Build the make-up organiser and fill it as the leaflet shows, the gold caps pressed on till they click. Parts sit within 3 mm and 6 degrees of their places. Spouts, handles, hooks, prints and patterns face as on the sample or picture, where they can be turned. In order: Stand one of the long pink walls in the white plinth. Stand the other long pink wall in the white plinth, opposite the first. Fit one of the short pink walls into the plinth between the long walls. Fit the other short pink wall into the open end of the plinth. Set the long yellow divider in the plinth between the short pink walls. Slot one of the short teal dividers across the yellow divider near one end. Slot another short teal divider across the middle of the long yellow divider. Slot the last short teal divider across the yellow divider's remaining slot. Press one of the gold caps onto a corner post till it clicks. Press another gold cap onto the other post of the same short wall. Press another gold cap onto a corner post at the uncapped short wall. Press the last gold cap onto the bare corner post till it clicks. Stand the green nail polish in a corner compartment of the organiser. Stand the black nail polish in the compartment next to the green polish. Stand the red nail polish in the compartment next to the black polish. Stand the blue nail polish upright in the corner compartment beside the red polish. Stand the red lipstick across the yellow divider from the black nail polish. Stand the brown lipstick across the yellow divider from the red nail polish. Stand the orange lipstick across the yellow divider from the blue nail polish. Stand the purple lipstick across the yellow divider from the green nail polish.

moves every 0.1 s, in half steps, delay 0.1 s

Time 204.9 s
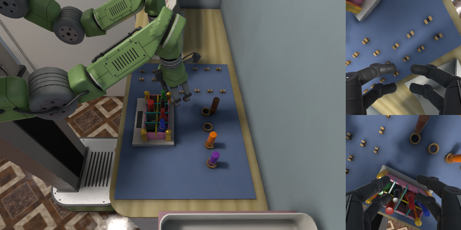C556 R513635361511599506549500413045t518470646i518531646m482530646r482470646e440595330 L496643418514599500424511564021t518518630i518481631m482481631r482519631e415610414

R609510514
R598526511
R584542509
R555540505
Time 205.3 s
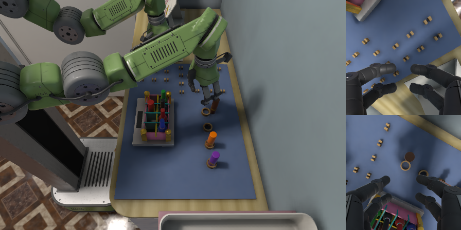C556 R535639364510599506549500413045t518470646i518531646m482530646r482470646e458588335 L496643418514599500424511564021t518518630i518481631m482481631r482519631e415610414

R529526502
R508512501
hold
R496500499
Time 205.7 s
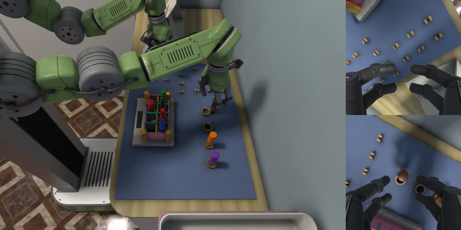C556 R541644365511599506549500413045t518470646i518531646m482530646r482470646e461588335 L496643418514599500424511564021t518518630i518481631m482481631r482519631e415610414

hold
R498502498t500502500i500498500m500498500r500502500e498490500
R500514500t500504500i500496500m500496500r500504500
R500526498t500504500i500496500r500504500
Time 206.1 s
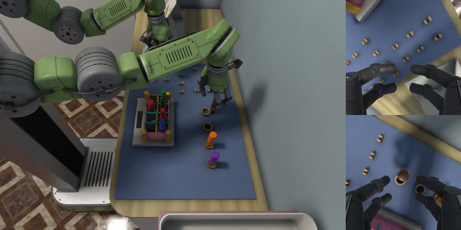C556 R541644365512599506549500413045t518470646i518530646m482530646r482470646e460587335 L495643418514599500424511564021t518518630i518481631m482481631r482519631e415609414

R498530498t500504500i500496500m500496500r500504500
R498524498t500504500i500496500m500496500r500504500
R498516498t500504500i500496500m500496500r500504500
R498506498t500504500i500496500m500496500r500504500
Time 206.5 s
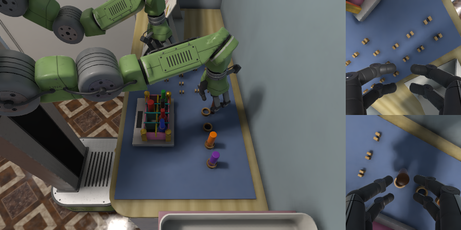C556 R541651365512599506549500413033t518476646i518525646m482524646r482475646e460589335 L495643418514599500424511564021t518518630i518481631m482481631r482519631e415609414

Rt500504500i500496500m500496500r500504500
Rt500504500i500496500m500496500r500504500
Rt500504500i500496500m500496500r500504500
Rt500504500i500496500m500496500r500504500
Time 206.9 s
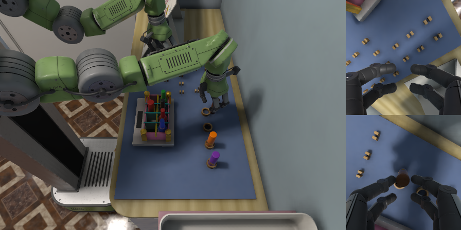C556 R541651365512599506549500413023t518481646i518520646m482520646r482480646e460589335 L495643418514599500424511564021t518518630i518481631m482481631r482519631e415609414

Rt500502500i500496500m500496500r500504500
Rt500499500i500501500m500496500r500504500
Rm500496501r500504501
Rm500496501r500504501
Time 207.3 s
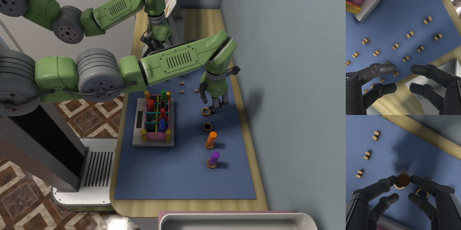C556 R541651365512599506549500413023t518481647i518520647m482515646r482485646e460589335 L495643418514599500424511564021t518518630i518481631m482481631r482519631e415609414

Rm500496500r500505500
Rm500494500r500506500
Rm500494500r500506500
Rm500495500r500506500
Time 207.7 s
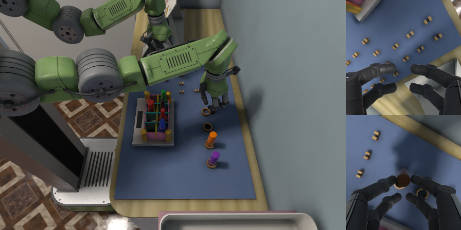C556 R541651365512599506549500413024t518481647i518521647m482510647r482490647e460589335 L495643418514599500424511564021t518518630i518481631m482481631r482519631e415609414

Rt500501500i500498500m500498499r500502499
Rt500506498i500491497m500493496r500508496
Rt500502500i500498500m500497499r500503499
Ri500498499m500497499r500503499
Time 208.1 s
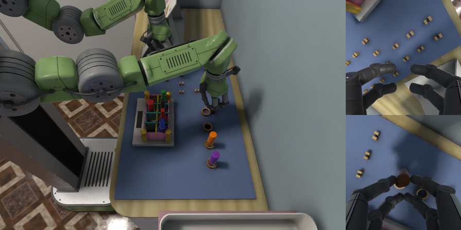C556 R541651365512599506549500413021t518482646i518519646m482507646r482494646e460589335 L495643418514599500424511564021t518518630i518481631m482481631r482519631e415609414

Rt500506498i500492497m500491496r500509496
Rt500511496i500485495m500485493r500515493
Rt500511495i500484494m500484492r500517491
Rt500511496
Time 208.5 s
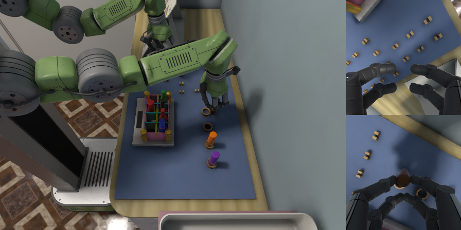C556 R541651365512599506549500413019t518483646i518518646m482506646r482495646e460589335 L495643418514599500424511564021t518518630i518481631m482481631r482519631e415609414

R498492500m500484492r500516492
R498482498
R494460499
R489440495
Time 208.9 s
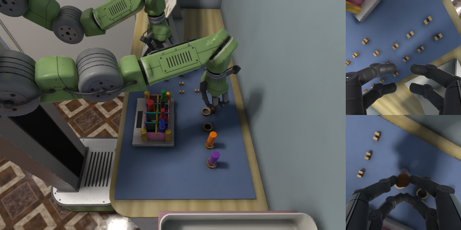C556 R541649365512599506549500413019t518483646i518518646m482506646r482495646e460588335 L496643418514599500424511564021t518518630i518481631m482481631r482519631e415609414

R475426491
R458420487
R439418482500498500500e458496487
R424420476e453502482
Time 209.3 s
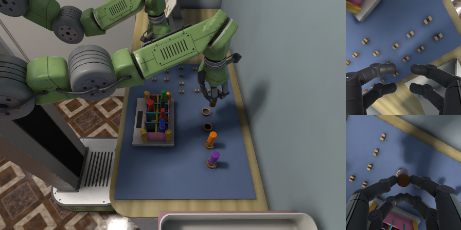C556 R536635364513599507549500413019t518483646i518518646m482506646r482495646e456586334 L496643418514599500424511564021t518518630i518481631m482481631r482519631e415609414

R416436473500496502500
R411452471
R411472471498498502500
R412488473498498502500
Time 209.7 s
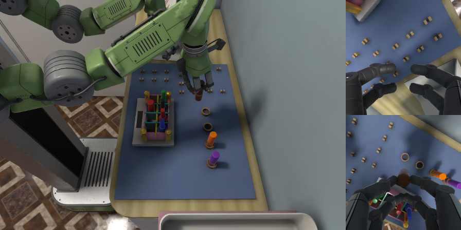C556 R518621358513599507551500414019t518483646i518518646m482506646r482495646e439587328 L495643418514599500424511564021t518518630i518481631m482481631r482519631e415609414

R412498473499496504500
R412500473e430516477
R412502473498498502500
R414502473498498502500
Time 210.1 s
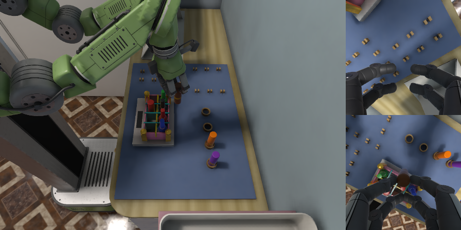C556 R500620352513599507552499415019t518483646i518518646m482506646r482495646e424590323 L495643418514599500424511564021t518518630i518481631m482481631r482519631e415609414

R420508476
R429516479498498502500
R450532484
R468548490500498502500
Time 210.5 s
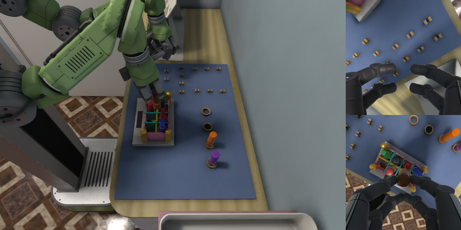C556 R484622348513599506554498416019t518483646i518518646m482506646r482495646e411594318 L495643418514599500424511564021t518518630i518481631m482481631r482519631e415609414

R483554496 L500500500
R492546499
R496530501
R498516498
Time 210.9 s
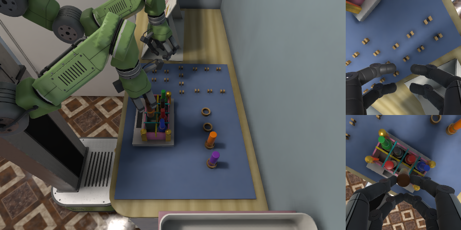C556 R482631347512599507554499416019t518483646i518518646m482506646r482495646e408599317 L496643418514599500424511564021t518518630i518481631m482481631r482519631e415609414

R498506498
Re504510501 Le500498500
hold
R498498500
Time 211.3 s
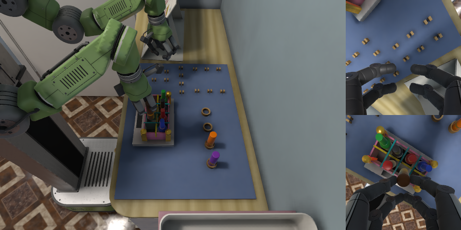C556 R482634347512599507554499416019t518483646i518518646m482506646r482495646e408601317 L496643418514599500424511564021t518518630i518481631m482481631r482519631e415609414

hold
R496504501502500502500
R496508499504498501500
R496518499
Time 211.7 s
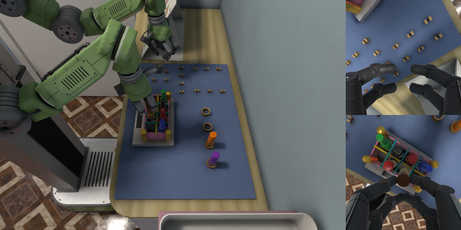C556 R481635347511599508555501416019t518483646i518518646m482506646r482495646e407602317 L496643418514599500424511564021t518518630i518481631m482481631r482519631e415609414

R498526498
R498534500
R498538500
R498538500
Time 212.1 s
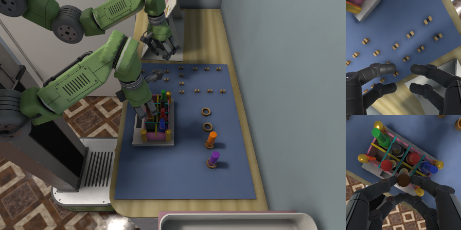C556 R481642347511599509555501416019t518483646i518518646m482506646r482495646e406605316 L496643418514599500424511564021t518518630i518481631m482481631r482519631e415609414

R498532500
R498522498
R498512500
R498506500
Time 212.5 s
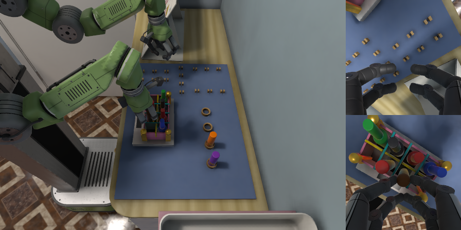C556 R481647347511599509555501416019t518483646i518518646m482506646r482495646e405607316 L496643418514599500424511564021t518518630i518481631m482481631r482519631e415609414

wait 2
R498502498t500508497i500489497m500488495r500512495
Rt500503499i500496499m500496498r500504498
Rt500499500i500501500m500501500r500499500
Rt500499500i500501500m500501500
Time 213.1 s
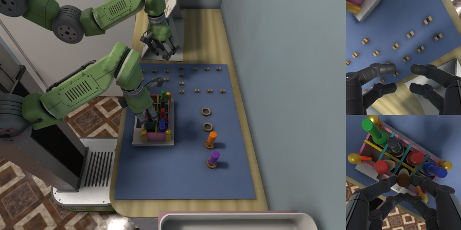C556 R482647347512599509555501416020t518483646i518519646m482507646r482494646e405608316 L496643418514599500424511564021t518518630i518481631m482481631r482519631e415609414

Rt500498500i500502500m500502500r500499500
R498498500t500498500i500502500m500502500r500498500
R498488500t500494500i500506500m500507500r500493500
R498474498t500491500i500509500m500516500r500483500
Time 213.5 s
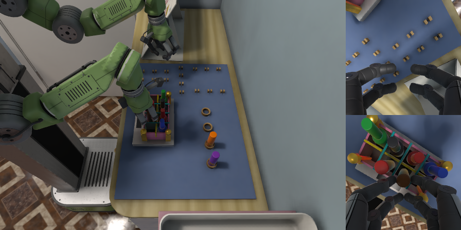C556 R482646347511599509555501416027t518479646i518522646m482510646r482491646e405607316 L496643418514599500424511564021t518518630i518481631m482481631r482519631e415609414

R505452495500502500500t500494500i500506500m500515500r500484500
R517438494t500499500i500502500e528472510
R542450484500506500500i500498500m500505500e546478514
R568474477500510500500e560484514
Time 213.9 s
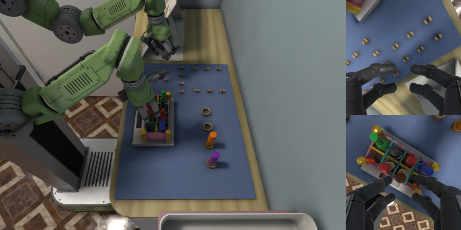C556 R484637346512599509554501416038t518474646i518527646m482524646r482476646e408603317 L495643418514599500424511564021t518518630i518481631m482481631r482519631e415609414

R587490470498512500500e575488514
R599496467498514500500e584492511
R602500464500514498500
R602498464500514498500
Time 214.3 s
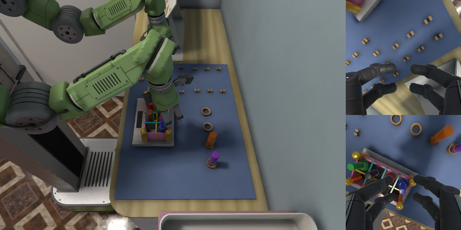C556 R503635340511599507546501411035t518475646i518526646m482525646r482475647e424601319 L496643418514599500424511564021t518518630i518481631m482481631r482519631e415609414

R600500465499514496500
R598508465499514496500
R587526468497512496500
R571540474497510496500
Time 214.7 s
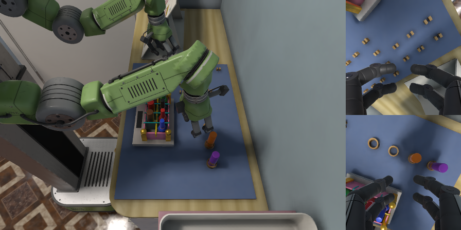C556 R525637332512599506537501407035t518475646i518525646m482525646r482475647e442597320 L496643418514599500424511564021t518518630i518481631m482481631r482519631e415609414

R546538484499506496500
R523524491499504496500
R506510497
R500502500
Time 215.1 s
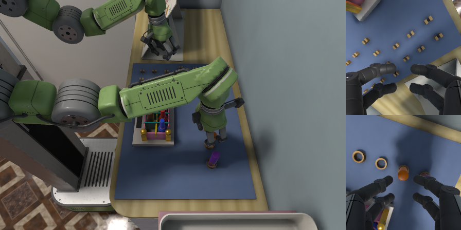C556 R534643329513599504533500406035t518475646i518525646m482525646r482475647e450597319 L496643418514599500424511564021t518518630i518481631m482481631r482519631e415609414

hold
R498500500500500500500
hold
R498502498
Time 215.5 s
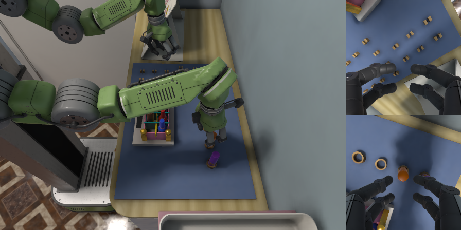C556 R534644329513599504533500406035t518475646i518525646m482525646r482475647e450597319 L496643418514599500424511564021t518518630i518481631m482481631r482519631e415609414

R498512498
R498524500
R498528500
R498526500
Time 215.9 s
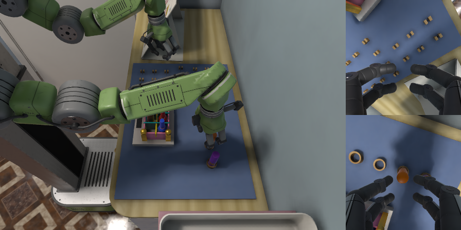C556 R534648329513599504533500406035t518475646i518525646m482525646r482475647e450598319 L496643418514599500424511564021t518518630i518481631m482481631r482519631e415609414

R498518500
R498508500
hold
hold
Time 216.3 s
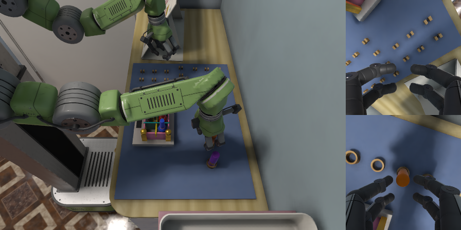C556 R534651329513599504533500406035t518475646i518525646m482525646r482475647e449599319 L496643418514599500424511564021t518518630i518481631m482481631r482519631e415609414

hold
Rt500505500i500496500m500495500r500505500
hold
Rt500505500r500505500
Rt500505500i500496500m500495500r500505500
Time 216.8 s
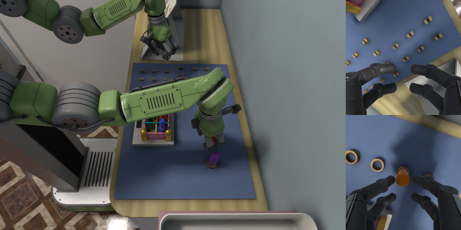C556 R534651329513599504533500406027t518480646i518522646m482521646r482479646e449599319 L496643418514599500424511564021t518518630i518481631m482481631r482519631e415609414

Rt500504500r500505500
Rt500504500i500496500m500495500r500505500
Rt500499500i500501500m500495500r500505500
Rt500499500m500495500r500505500
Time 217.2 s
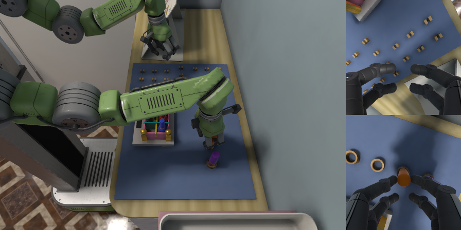C556 R534651329513599504533500406021t518483647i518520646m482516646r482484647e449599319 L496643418514599500424511564021t518518630i518481631m482481631r482519631e415609414

Ri500501500m500495500r500505500
Rm500495500r500505500
Rm500495500r500505500
Rm500495500r500505500
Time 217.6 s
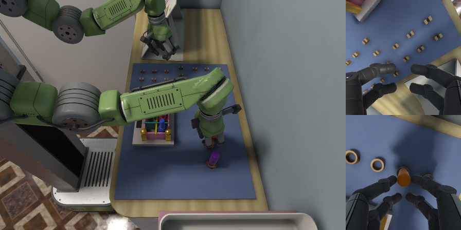C556 R534651329513599504533500406024t518482647i518521646m482510647r482491647e449599319 L496643418514599500424511564021t518518630i518481631m482481631r482519631e415609414

Rm500495500r500505500
Rt500501500i500499500m500499500r500502500
Rt500506498i500492498m500493496r500507496
Rt500502500i500498500m500497499r500503499
Rt500501500m500497499r500503499
Rt500505498i500492497m500491496r500509496
Rt500510496i500486495m500485493r500516493
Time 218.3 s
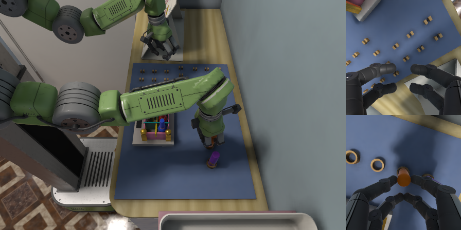C556 R534651329513599504533500406019t518484646i518519646m482506646r482495646e449599319 L496643418514599500424511564021t518518630i518481631m482481631r482519631e415609414

Rt500511495i500484494m500483491r500517491
Rt500511496m500483492
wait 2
R498492500
R498484500
R496466503
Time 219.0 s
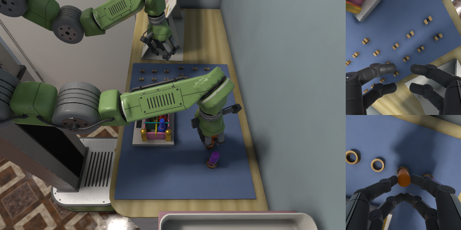C556 R534650329513599504533500406019t518484646i518519646m482506646r482495646e449599319 L496643418514599500424511564021t518518630i518481631m482481631r482519631e415609414

R491446505500498500500
R482430515500494500500
R469424524500492500500
R452422535500488500500e481484513 Le502498500
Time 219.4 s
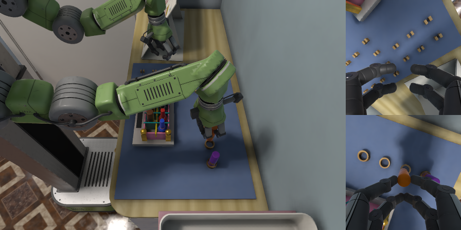C556 R532638331513599505535500406019t518484646i518519646m482506646r482495646e449596319 L496643418514599500424511564021t518518630i518481631m482481631r482519631e415609414

R439422540500484502500e474484514
R431432541498482502500
R426444536498480502500
R423466526500480502500e444478501 Le502504500
